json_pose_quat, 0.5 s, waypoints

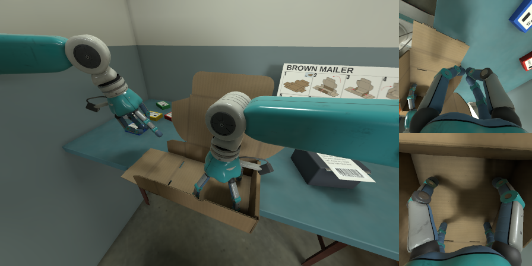R 374 57 799, 1 1 -100, -73 68 0, 120, tips 0 -67 124, 67 0 123, 0 66 123, -67 0 123. L 431 327 890, 23 -16 -96, 32 94 -8, 95, tips 0 10 123, 10 0 123, 0 -98 106, -10 0 123. Base. Head 21 35. Camera 159 31 1118, 77 29 -57, 35 -94 0
{"right": {"position": [0.374, 0.057, 0.799], "rotation": [0.005, -0.398, 0.917, 0.004], "gripper": 0.120, "thumb": [0.000, -0.067, 0.124], "index": [0.067, 0.000, 0.123], "middle": [0.000, 0.066, 0.123], "ring": [-0.067, 0.000, 0.123]}, "left": {"position": [0.431, 0.327, 0.890], "rotation": [0.125, 0.157, 0.978, -0.060], "gripper": 0.095, "thumb": [0.000, 0.010, 0.123], "index": [0.010, 0.000, 0.123], "middle": [0.000, -0.098, 0.106], "ring": [-0.010, 0.000, 0.123]}, "base": [0.000, 0.000, 0.000], "head": [0.361, 0.603]}

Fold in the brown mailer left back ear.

{"right": {"position": [0.380, 0.041, 0.799], "rotation": [0.005, -0.395, 0.919, 0.003], "index": [0.066, 0.000, 0.123]}, "left": {"position": [0.430, 0.327, 0.890], "gripper": 0.094}, "head": [0.360, 0.604]}
